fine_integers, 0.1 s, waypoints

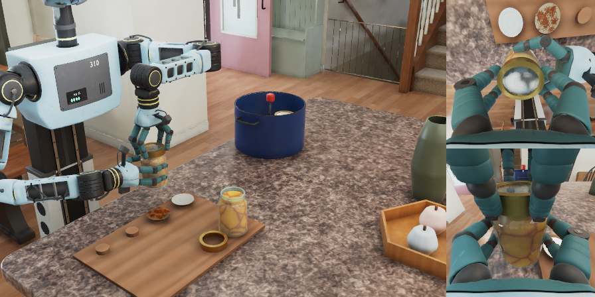R 379 19 112, 3 99 -16, 100 -3 0, 71, tips 18 -44 131, 19 43 131, -19 43 131, -19 -44 131. L 377 24 173, 0 0 -100, -9 -100 0, 60, tips 19 39 131, 19 -38 131, -19 -38 131, -19 38 131. Base. Camera 1426 -877 808, -59 69 -42, 76 64 -2
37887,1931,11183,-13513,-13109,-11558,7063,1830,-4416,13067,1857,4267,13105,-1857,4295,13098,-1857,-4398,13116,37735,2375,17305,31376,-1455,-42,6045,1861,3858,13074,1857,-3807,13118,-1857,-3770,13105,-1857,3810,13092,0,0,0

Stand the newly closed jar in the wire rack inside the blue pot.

37841,1932,11367,-13490,-13110,-11566,5598,1847,-1952,12719,1857,455,12258,-1857,361,12190,-1857,-596,12322,37653,2374,17156,30006,-9310,-64,4395,1854,1339,12584,1857,-67,12030,-1857,-31,12013,-1857,-10,11992,-34,44,2
